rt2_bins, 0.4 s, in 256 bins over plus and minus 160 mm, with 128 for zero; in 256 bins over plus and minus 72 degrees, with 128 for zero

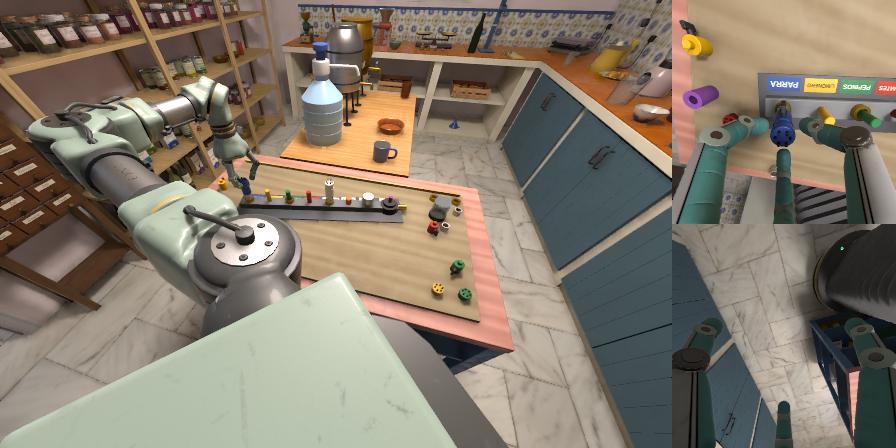R 396 -380 268, 0 0 -100, 0 100 0, 142, tips 0 -82 147, 71 41 147, -71 41 147. L 83 731 135, 0 0 -100, 100 1 0, 40, tips 0 28 146, 24 -14 146, -24 -14 146. Base. Head 61 48. Camera 61 70 572, 32 59 -74, 87 -48 0

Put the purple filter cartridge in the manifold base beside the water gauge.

0 128 128 128 128 128 128 0 128 128 128 128 128 128 128 128 128 108 145 149 128 128 135 183 128 128 128 128 128 128 128 128 128 128 128 128 128 128
